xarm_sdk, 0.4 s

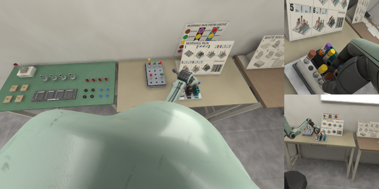R 624 -102 122, 0 0 -100, 80 -60 0, 13, tips 19 33 149, 21 76 150, 8 52 84, -13 49 74. Base. Camera 86 27 853, 39 19 -90, 44 -90 0
arm.set_servo_cartesian([623.9, -101.9, 121.6, -179.9, 0.2, 52.9])
arm.set_gripper_position(93)
arm.move_thumb(19.2, 32.6, 148.8)
arm.move_index(21.0, 76.2, 150.1)
arm.move_middle(8.4, 52.5, 83.8)
arm.move_ring(-13.5, 49.3, 74.3)
base.move(0.0, 0.0, 0.0)

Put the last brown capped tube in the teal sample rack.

arm.set_servo_cartesian([623.6, -101.1, 140.5, -179.9, 0.2, 53.0])
arm.set_gripper_position(103)
arm.move_thumb(19.3, 32.7, 148.7)
arm.move_index(20.7, 79.1, 150.2)
arm.move_middle(7.4, 52.4, 88.2)
arm.move_ring(-13.4, 48.7, 78.9)
